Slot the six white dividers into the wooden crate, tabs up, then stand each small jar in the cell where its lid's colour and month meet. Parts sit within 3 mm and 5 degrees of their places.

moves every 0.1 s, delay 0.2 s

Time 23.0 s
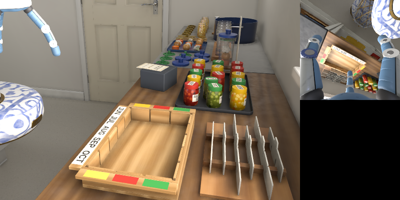C523 R429534405499600500518500598142t500418647i571541647m429541647e364456451

hold
R500497500
R500490500e500491500
R500482500e500482500
R500477500e500478500
R500476500e500479500
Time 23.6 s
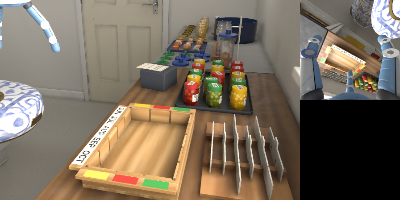C523 R429531405499600500518500598142t500418647i571541647m429541647e364455451

R500479500e500480500
R500485500e501480500
R500493500e501488500
hold
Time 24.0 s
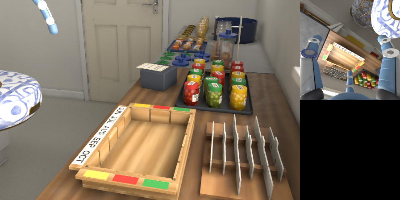C523 R429521405499600500518500598142t500418647i571541647m429541647e364446451

hold
hold
hold
hold
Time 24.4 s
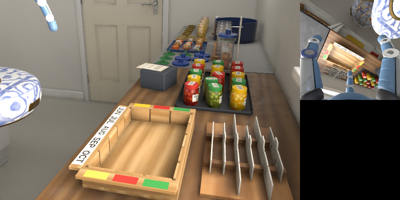C523 R429520405499600500518500598142t500418647i571541647m429541647e364443451

B505501499
B514503497
B524505494
B531506492
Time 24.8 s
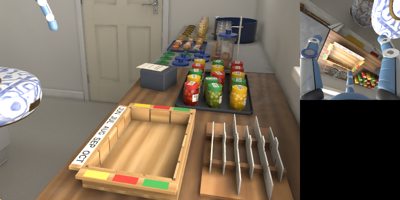C523 R430520405500600500518500598142t500418647i571541647m429541647e365443451

B537507491
B540508490
B541509490
B539508490
